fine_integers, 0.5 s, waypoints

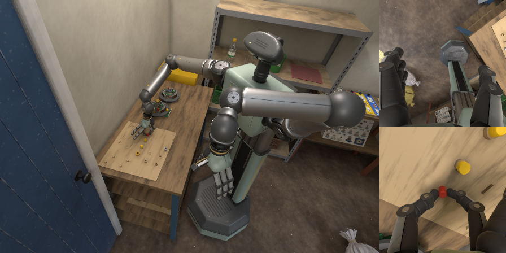R 453 -449 33, 5 0 -100, 100 -4 5, 11, tips 0 -15 146, 23 102 129, 0 14 148, -23 102 129. L 494 265 508, 0 0 -100, 0 -100 0, 126, tips 0 76 145, 23 -74 147, 0 -74 147, -23 -74 147. Base. Camera 809 546 1135, -42 -58 -70, -85 52 8
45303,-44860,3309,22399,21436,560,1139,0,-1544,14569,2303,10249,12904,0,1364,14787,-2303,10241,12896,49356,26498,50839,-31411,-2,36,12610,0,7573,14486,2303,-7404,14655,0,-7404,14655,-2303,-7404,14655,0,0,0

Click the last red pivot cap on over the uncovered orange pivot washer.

45307,-44868,3298,22401,21437,557,0,0,-594,14124,2303,9364,13658,0,-205,14067,-2303,9382,13623,49356,26509,50836,-31401,-2,38,12610,0,7573,14486,2303,-7404,14655,0,-7404,14655,-2303,-7404,14655,-3,0,-2
